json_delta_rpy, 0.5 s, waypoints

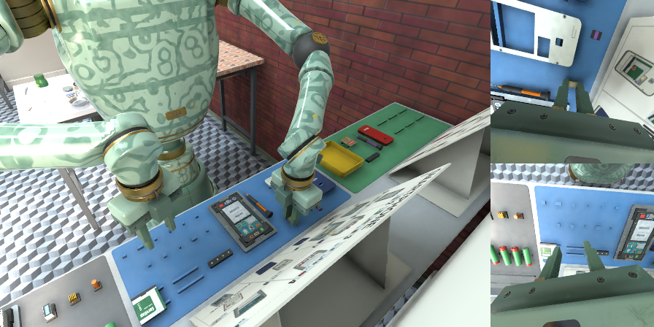R 440 -186 106, 0 0 -100, -29 96 0, 42. L 516 98 16, 0 0 -100, 100 0 0, 15. Base. Camera 793 -236 542, -62 45 -64, 59 80 -1

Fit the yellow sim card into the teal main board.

{"right": {"position": {"x": -0.1, "y": 0.0, "z": 0.0}}, "left": {"position": {"x": -0.8, "y": -1.9, "z": 10.7}, "grip": 0.13}, "base": {"forward": 0.2, "left": 0.0, "turn_left": 0.0}}
